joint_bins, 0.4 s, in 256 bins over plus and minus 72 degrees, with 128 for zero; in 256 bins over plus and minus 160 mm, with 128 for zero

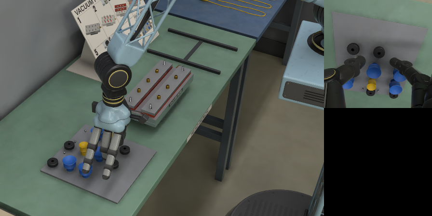R joints -34 51 6 99 -9 32 -45, 594 427 79, -1 0 -100, -1 100 0, 49, tips 0 -38 176, 30 122 159, 0 35 178, -30 125 157. Torso joints 661. Base. Camera 105 1472 1144, 25 -75 -62, -93 -35 5

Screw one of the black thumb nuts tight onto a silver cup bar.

128 130 128 127 127 126 127 83 128 128 128 128 128 128 128 128 128 128 128 128 128 128 128 128
